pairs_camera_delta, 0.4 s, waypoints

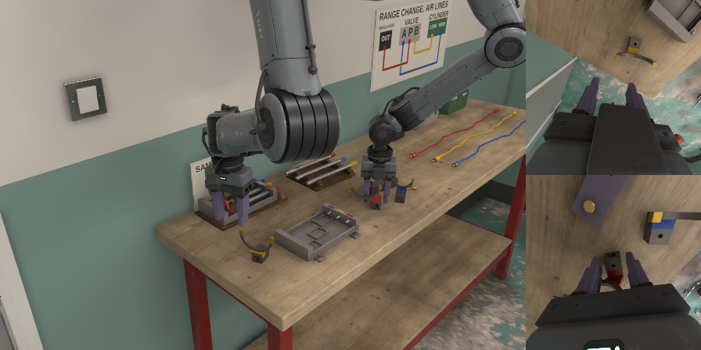R 328 64 1359, 3 90 44, 98 6 -19, 45. L -71 93 1062, 2 90 44, 90 18 -41, 50. Base. Camera 692, -3 -90 -44

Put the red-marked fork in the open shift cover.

R: position x=+0 y=+0 z=+0 grip=-44 | L: position x=+0 y=+0 z=+0 | base forward=+0 left=+0 turn_left=+0.0
